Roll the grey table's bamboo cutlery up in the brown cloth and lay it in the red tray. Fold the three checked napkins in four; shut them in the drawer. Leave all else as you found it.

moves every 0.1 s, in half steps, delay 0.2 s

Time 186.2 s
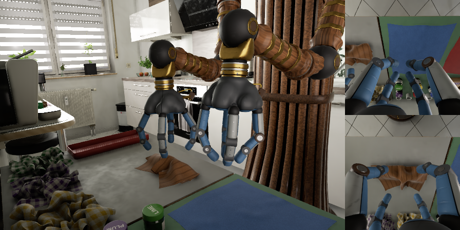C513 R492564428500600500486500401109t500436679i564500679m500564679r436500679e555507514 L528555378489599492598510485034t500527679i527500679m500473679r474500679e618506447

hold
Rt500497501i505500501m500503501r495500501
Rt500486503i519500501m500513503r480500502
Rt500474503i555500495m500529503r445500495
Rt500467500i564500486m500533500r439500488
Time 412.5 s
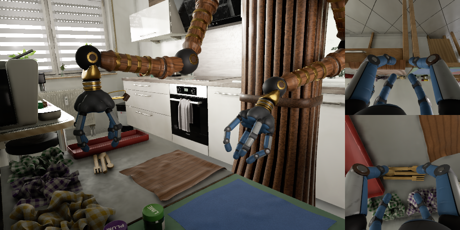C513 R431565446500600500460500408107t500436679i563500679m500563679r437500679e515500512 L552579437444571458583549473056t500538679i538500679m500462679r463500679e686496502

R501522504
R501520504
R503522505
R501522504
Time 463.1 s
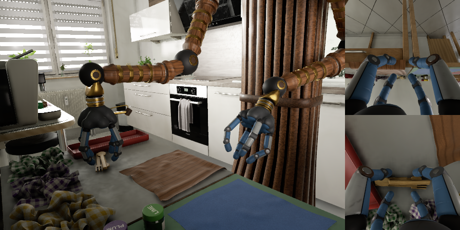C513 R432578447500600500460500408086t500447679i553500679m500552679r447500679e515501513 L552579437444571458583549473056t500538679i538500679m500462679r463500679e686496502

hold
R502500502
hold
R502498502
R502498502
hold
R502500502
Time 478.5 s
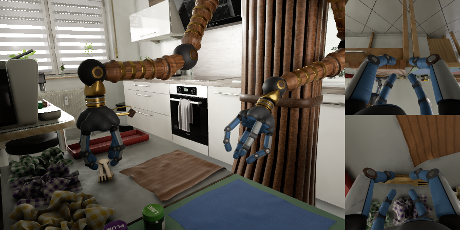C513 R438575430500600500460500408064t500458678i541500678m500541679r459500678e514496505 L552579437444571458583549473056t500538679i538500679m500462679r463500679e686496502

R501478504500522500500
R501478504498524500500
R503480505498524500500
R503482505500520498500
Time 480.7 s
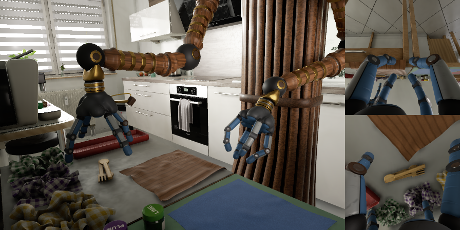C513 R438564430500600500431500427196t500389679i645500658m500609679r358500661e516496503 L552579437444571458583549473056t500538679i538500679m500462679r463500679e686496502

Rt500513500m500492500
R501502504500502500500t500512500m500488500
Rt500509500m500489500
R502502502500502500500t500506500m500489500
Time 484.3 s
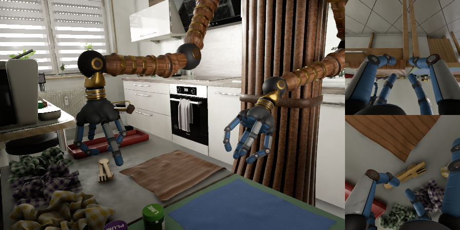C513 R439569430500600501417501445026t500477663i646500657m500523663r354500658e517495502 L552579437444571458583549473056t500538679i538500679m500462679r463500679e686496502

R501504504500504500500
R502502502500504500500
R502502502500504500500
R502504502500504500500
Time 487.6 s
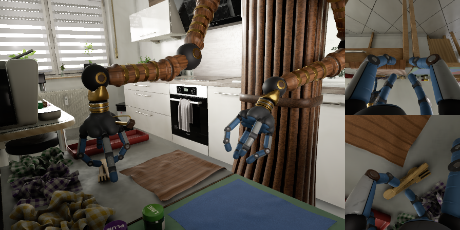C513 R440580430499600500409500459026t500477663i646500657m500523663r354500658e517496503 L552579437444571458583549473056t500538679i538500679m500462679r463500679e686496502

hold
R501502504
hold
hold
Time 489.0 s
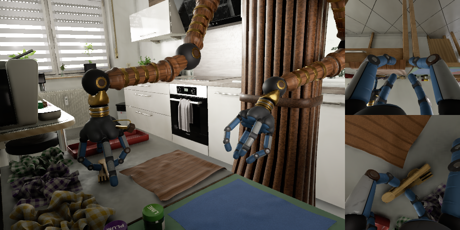C513 R440583430500600500409500459026t500477663i646500657m500523663r354500658e516495503 L552579437444571458583549473056t500538679i538500679m500462679r463500679e686496502

Rt500505500m500494500
hold
Rt500505500m500494500
Rt500505500m500494499
Rt500505500m500494499
Rt500505500m500494500
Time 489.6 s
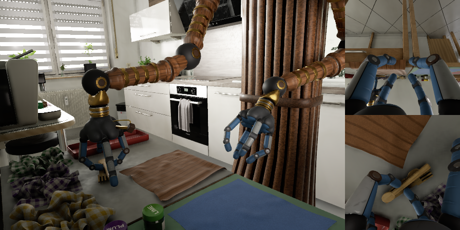C513 R440583430500600500409500459015t500482663i646500657m500517663r354500658e516495503 L552579437444571458583549473056t500538679i538500679m500462679r463500679e686496502

Rt500501498i499500501m500497497r501500501
R503502503t500503496i493500506m500495494r506500505
R503504503r507500506
R501502504t500505498i492500506m500494497r508500506
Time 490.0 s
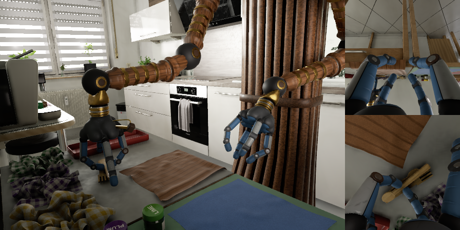C513 R440583430500600500409500459010t500485664i646500657m500514665r354500658e516495503 L552579437444571458583549473056t500538679i538500679m500462679r463500679e686496502

Rt500504498i492500506r508500506
R501502504i492500506r508500506
Ri492500505r508500505
Ri492500505r508500505
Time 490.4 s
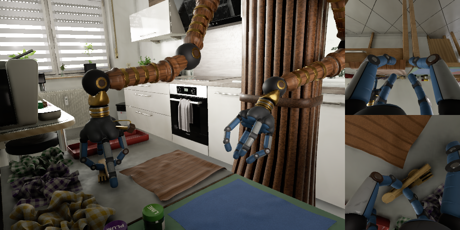C513 R440583430500600500409500459009t500486663i635500666m500514663r364500666e516495503 L552579437444571458583549473056t500538679i538500679m500462679r463500679e686496502

Ri492500505r507500505
Ri492500504r508500504
Ri494500503r505500502
hold
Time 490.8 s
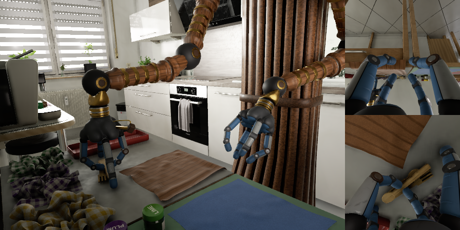C513 R440583430500600500409499459009t500486663i626500672m500514663r373500672e516495503 L552579437444571458583549473056t500538679i538500679m500462679r463500679e686496502

Rr502500501
hold
hold
R501494504
R503488503
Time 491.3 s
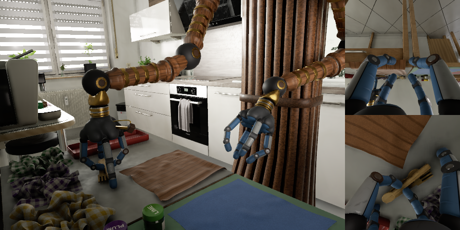C513 R440583430500600500409499459009t500486663i622500674m500514663r378500674e516495503 L552579437444571458583549473056t500538679i538500679m500462679r463500679e686496502

R503484503
R502482502
R499482504
R499482504
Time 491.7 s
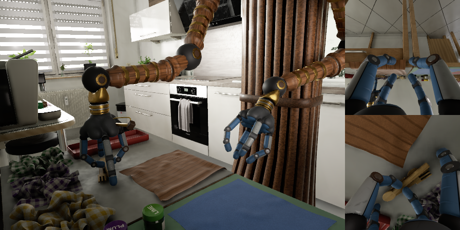C513 R440580430499600500409499459007t500486663i621500674m500513663r379500674e517496503 L552579437444571458583549473056t500538679i538500679m500462679r463500679e686496502

R502482502
R503484503
R501490504
hold
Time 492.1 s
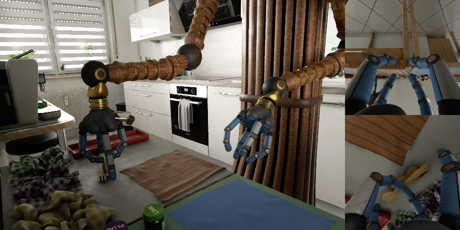C513 R440576430500600500409500459007t500486663i621500674m500513663r379500674e517496503 L552579437444571458583549473056t500538679i538500679m500462679r463500679e686496502

hold
R502500502
hold
R507498504
R515496505
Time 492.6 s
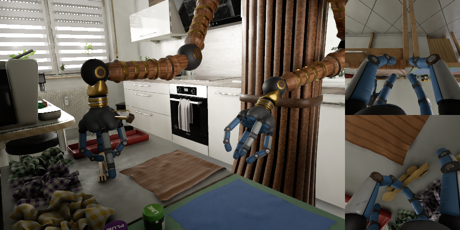C513 R440575430500600500409500459007t500486663i621500674m500513663r379500674e518496503 L552579437444571458583549473056t500538679i538500679m500462679r463500679e686496502

R523496507500498500500
R531494507500496500500
R540494506500496500500
R542492507500496498500
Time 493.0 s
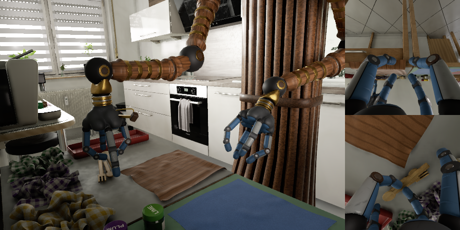C513 R444574430499600500410499457007t500486663i621500674m500513663r379500674e521499505 L552579437444571458583549473056t500538679i538500679m500462679r463500679e686496502

R543494509500496498500
R543496509500496500500
R543498509500496500500
R543498507500496498500
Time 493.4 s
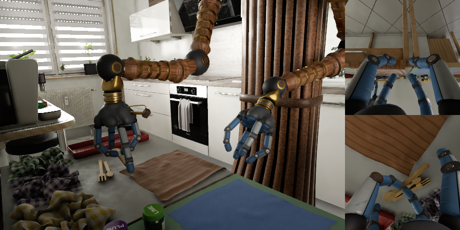C513 R453573431500600500411500455007t500486663i621500674m500513663r379500674e526502508 L552579437444571458583549473056t500538679i538500679m500462679r463500679e686496502

R543500507500496498500
R543500509500496500500
R545502510500496500500
R549502508500496498500
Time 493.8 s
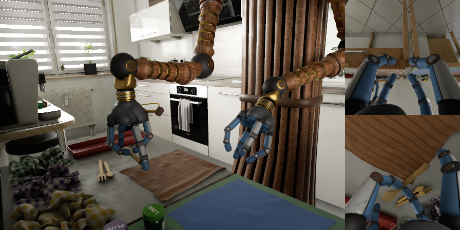C513 R462572433500600500412500452007t500486663i621500674m500513663r379500674e531506513 L552579437444571458583549473056t500538679i538500679m500462679r463500679e686496502

R549502508500496498500
R551502509500496500500
R551502509500496500500
R551502511500496498500
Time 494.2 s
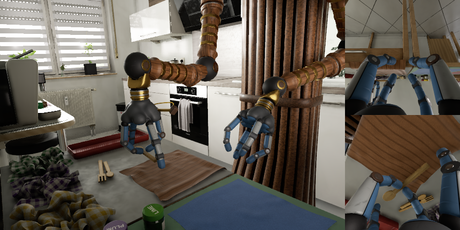C513 R474572434499600500414499449007t500486663i621500674m500513663r379500674e538511520 L552579437444571458583549473056t500538679i538500679m500462679r463500679e686496502

R549502510500496498500
R549502508m500494496
R547502508500496500500
R547504508
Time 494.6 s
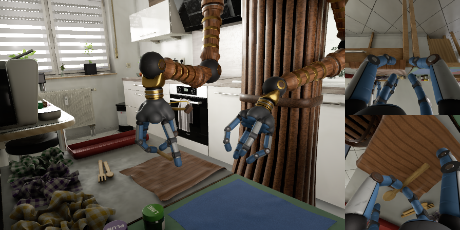C513 R484572435500600500415500447007t500486663i621500674m500513663r379500674e541513524 L552579437444571458583549473056t500538679i538500679m500462679r463500679e686496502

R545504510500496498500
R541504509500496498500
R538504506500496500500
R538504506500496500500
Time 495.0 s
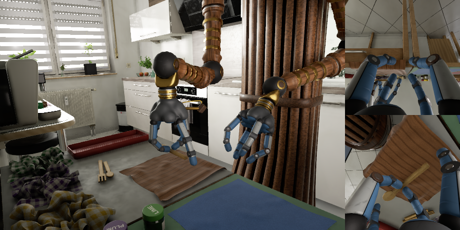C513 R496573437500600500417500444007t500486663i621500674m500513663r379500674e545515530 L552579437444571458583549473056t500538679i538500679m500462679r463500679e686496502

R533504507498496498500
R527506506500496498500
R523510505 L499500504
R520516504500498500500
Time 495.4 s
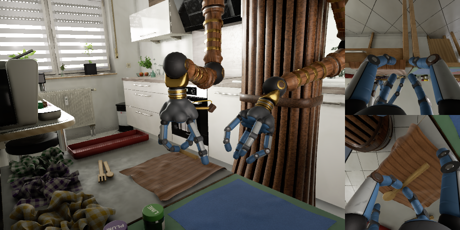C513 R502574438500600500419500442007t500486663i621500674m500513663r379500674e547516533 L552579437444571458583549473056t500538679i538500679m500462679r463500679e686496502

R515526505
R511534504
R509530504
R505520503 L502502502
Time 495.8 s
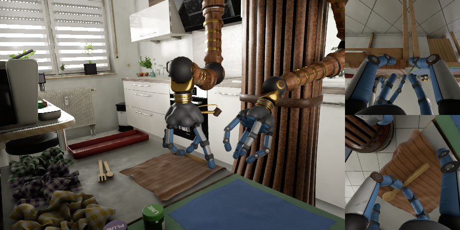C513 R506579438500600501420501441007t500486663i621500674m500513663r379500674e548517536 L552578438444571458583549473056t500538679i538500679m500462679r463500679e686496502

R503510503
hold
hold
R499502504
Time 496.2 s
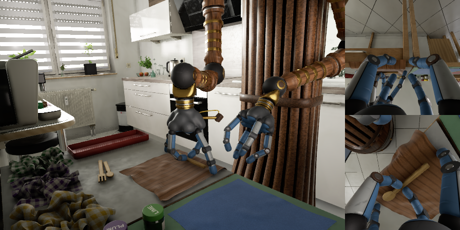C513 R507582438500600501419501441007t500486663i621500674m500513663r379500674e548517536 L552578437444571458583549473056t500538679i538500679m500462679r463500679e686496502

hold
hold
R500500502
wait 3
Rt500502498i502500499m500496497r498500499
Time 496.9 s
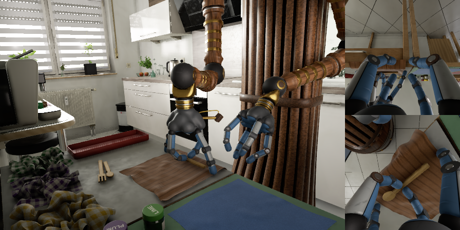C513 R507582438500600501420501441007t500486663i621500674m500513663r379500674e548517536 L552578437444571458583549473056t500538679i538500679m500462679r463500679e686496502

Rt500498499i512500493m500502498r488500493
Rt500493500i516500490m500508499r480500487
Rt500492501i516500489m500510501r481500487
Rt500494501i513500490r487500490
Ri509500493m500504501r492500494
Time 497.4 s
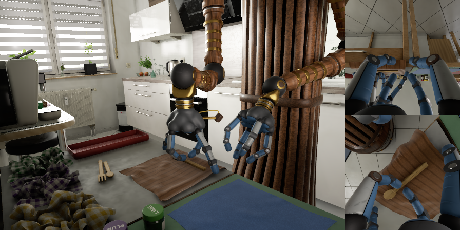C513 R507582438500600501420500441019t500480663i636500665m500519662r362500664e548517536 L552578437444571458583549473056t500538679i538500679m500462679r463500679e686496502

Ri506500495
hold
hold
hold
R499492504i501500500
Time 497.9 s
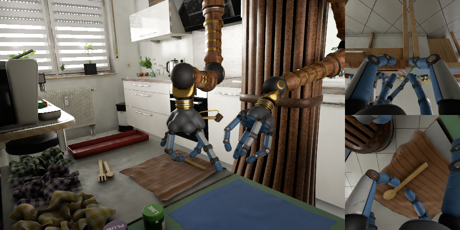C513 R507582438500600501420500441026t500478663i645500658m500523663r354500657e548517536 L552578437444571458583549473056t500538679i538500679m500462679r463500679e686496502

R499482504
R502472502
R502466502
R493472503500502500500
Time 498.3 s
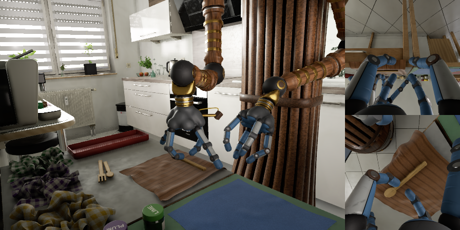C513 R507579438500600500420500441026t500478663i647500657m500523663r354500657e548517536 L552578437444571458583549473056t500538679i538500679m500462679r463500679e686496502

R485480503500504500500
R474486499500506500500
R464488496500506500500
R452490496500506500500
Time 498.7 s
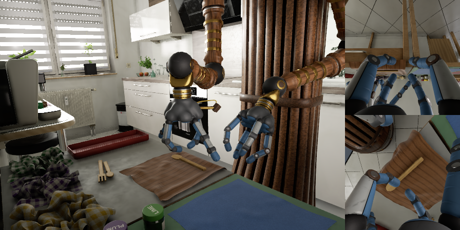C513 R505573438500600500418500442026t500478663i646500657m500523663r354500657e547517535 L552578438444571458583549473056t500538679i538500679m500462679r463500679e686496502

R444492496498506500500e488484452
R438492495498506500500
R438494495500506502500
R433496496500506502500
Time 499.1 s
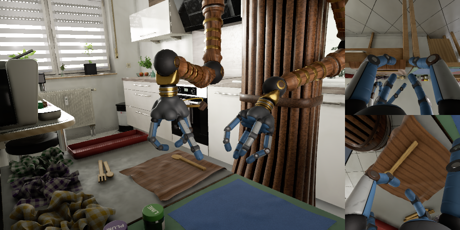C513 R491571436501600500415501447026t500478663i646500657m500523663r354500657e544514527 L552578437444571458583549473056t500538679i538500679m500462679r463500679e686496502

R438498495500506502500
R444498496500506502500
R447498497500506502500
R449500497500506502500
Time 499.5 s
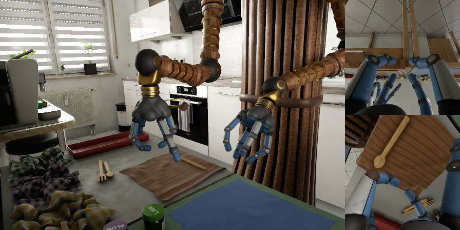C513 R479570435500600500413500450026t500478663i646500657m500523663r354500657e541512522 L552579437444571458583549473056t500538679i538500679m500462679r463500679e686496502

R450500495498506502500
R449500497498506500500
R449502497500506500500
R449502497500506502500
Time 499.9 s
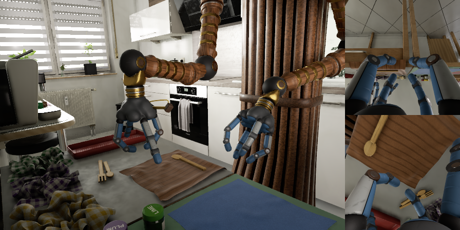C513 R466570433500600500411500455026t500478663i646500657m500523663r354500657e534508515 L552578437444571458583549473056t500538679i538500679m500462679r463500679e686496502

R449502497500506502500
R449502497500506502500
R449502497500506502500
R451504498498506502500
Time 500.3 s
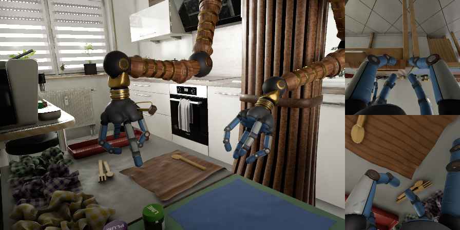C513 R455570432500600500409500458026t500478663i646500657m500523663r354500657e529504510 L552578437444571458583549473056t500538679i538500679m500462679r463500679e686496502

R451504498498506500500
R455506499500506500500
R462506498500504502500
R471504500500504502500
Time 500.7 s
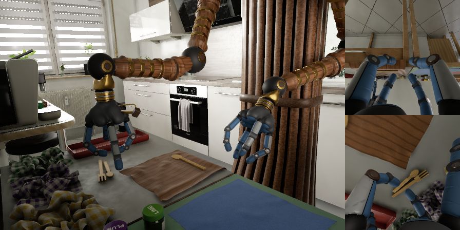C513 R443572431501600500407501463026t500478663i646500657m500523663r354500657e520498504 L552578438444571458583549473056t500538679i538500679m500462679r463500679e686496502

R484502501
R491500502
hold
hold
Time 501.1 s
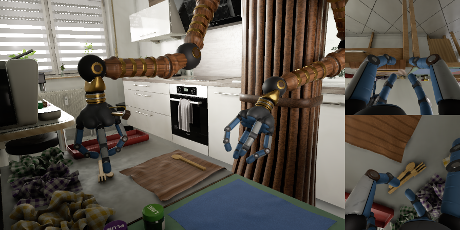C513 R438572430500600500406500465026t500478663i646500657m500523663r354500657e517495502 L552578437444571458583549473056t500538679i538500679m500462679r463500679e686496502

hold
hold
hold
R503500503
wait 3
